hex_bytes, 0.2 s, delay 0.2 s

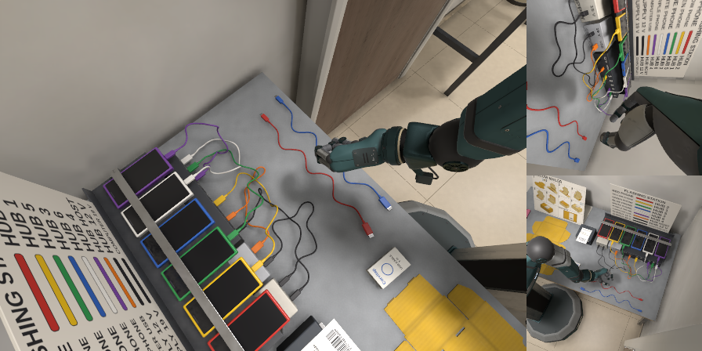R 111 548 243, -29 72 63, -91 -1 -41, 13, tips 15 27 125, 15 67 125, 6 43 74. Base. Camera 719, -5 95 31, 100 5 0

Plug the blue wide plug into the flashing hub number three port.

97C62D7DE8247F981BDC0800800800800800800800800800800800800
